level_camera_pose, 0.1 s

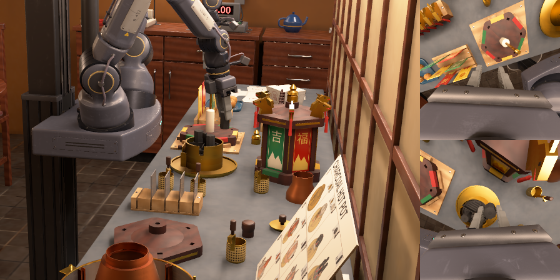R 62 469 1863, 19 98 9, 47 -1 -88, 28. L 13 392 2255, 0 100 0, -54 0 -84, 37. Base. Camera 651, 1 28 96, 100 -4 0
R516617716519598509547499412028 L503598814500600500446500416037 B500500500

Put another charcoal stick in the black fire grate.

R509617726517598512556500417024
